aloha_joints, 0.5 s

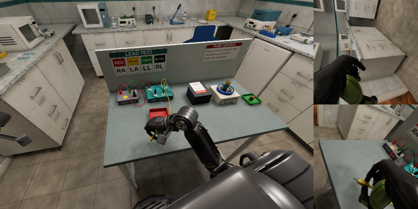R joints 4 18 -8 140 32 -99 8, 352 -137 62, -3 13 -99, 90 43 3, 3, tips 19 34 106, 19 58 108, 6 44 63, -10 42 56, -22 41 51. L joints 79 65 -76 118 -146 86 -159, 516 375 202, 18 68 -71, -97 25 0, 47, tips 15 -4 123, 15 -89 124, 6 -43 74, -10 -40 66, -22 -39 59. Torso joints 446. Base. Camera 95 -33 558, 63 -30 -71, -42 -91 0
[1.385, 1.132, -1.322, 2.066, -2.554, 1.508, -2.773, 0.49, 0.015, -0.004, 0.123, 0.015, -0.089, 0.124, 0.006, -0.043, 0.074, -0.010, -0.040, 0.066, -0.022, -0.039, 0.059, 0.076, 0.317, -0.146, 2.439, 0.561, -1.726, 0.140, 0.03, 0.019, 0.034, 0.106, 0.019, 0.058, 0.108, 0.006, 0.044, 0.063, -0.010, 0.042, 0.056, -0.022, 0.041, 0.051, 0.446, 0.000, 0.000, 0.000]

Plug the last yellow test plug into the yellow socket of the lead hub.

[1.384, 1.135, -1.321, 2.070, -2.554, 1.509, -2.771, 0.49, 0.015, -0.004, 0.123, 0.015, -0.089, 0.124, 0.006, -0.043, 0.074, -0.010, -0.040, 0.066, -0.021, -0.039, 0.059, 0.678, 0.665, -0.421, 2.363, 0.803, -1.777, 0.315, 0.00, 0.019, 0.038, 0.103, 0.020, 0.051, 0.104, 0.006, 0.044, 0.063, -0.010, 0.043, 0.056, -0.021, 0.041, 0.051, 0.447, 0.000, 0.000, 0.000]
